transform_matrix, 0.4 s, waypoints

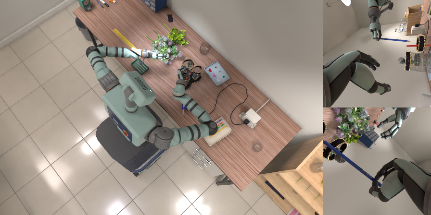R 520 20 319, 100 -1 -7, 1 100 6, 0, tips 15 30 90, 16 46 91, 5 38 54. L 493 238 240, 87 -33 -38, 0 76 -66, 51, tips 13 -8 105, 18 -70 106, 3 -71 106. Base. Camera -132 -426 1753, 22 24 -95, 75 -66 1
right matrix: -0.072 0.010 0.997 0.520 0.062 0.998 -0.005 0.020 -0.995 0.062 -0.073 0.319; gripper: 0.000; thumb: 0.015 0.030 0.090; index: 0.016 0.046 0.091; middle: 0.005 0.038 0.054
left matrix: -0.499 0.003 0.867 0.493 -0.567 0.755 -0.329 0.238 -0.655 -0.656 -0.375 0.240; gripper: 0.051; thumb: 0.013 -0.008 0.105; index: 0.018 -0.070 0.106; middle: 0.003 -0.071 0.106
base: 0.000 0.000 0.000

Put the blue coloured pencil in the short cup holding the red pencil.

right matrix: -0.093 0.007 0.996 0.526 0.049 0.999 -0.003 0.028 -0.994 0.048 -0.093 0.230; thumb: 0.015 0.032 0.089; index: 0.017 0.043 0.090
left matrix: -0.499 0.003 0.867 0.494 -0.567 0.755 -0.328 0.238 -0.656 -0.655 -0.375 0.240
